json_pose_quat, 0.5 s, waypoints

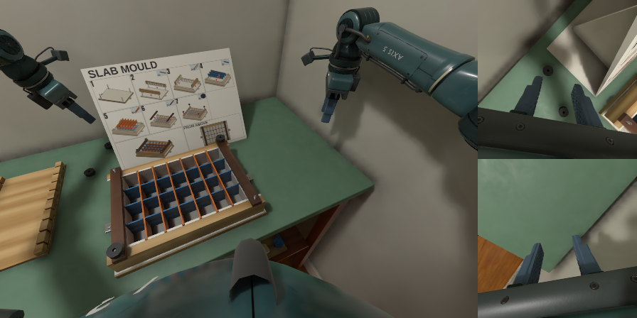R 609 -217 164, 0 0 -100, 97 -24 0, 44. L 583 475 149, 28 -18 -94, -52 -85 1, 44. Base. Head 3 46. Camera 110 4 480, 70 3 -72, 5 -100 0
{"right": {"position": [0.609, -0.217, 0.164], "rotation": [0.001, 0.788, 0.615, -0.002], "gripper": 0.044}, "left": {"position": [0.583, 0.475, 0.149], "rotation": [0.049, 0.949, -0.268, 0.159], "gripper": 0.044}, "base": [0.000, 0.000, 0.000], "head": [0.049, 0.801]}

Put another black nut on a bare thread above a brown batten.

{"right": {"position": [0.609, -0.218, 0.164], "rotation": [-0.005, 0.788, 0.616, -0.003]}, "left": {"position": [0.606, 0.480, 0.086], "rotation": [0.027, 0.973, -0.156, 0.170], "gripper": 0.045}, "head": [0.051, 0.801]}
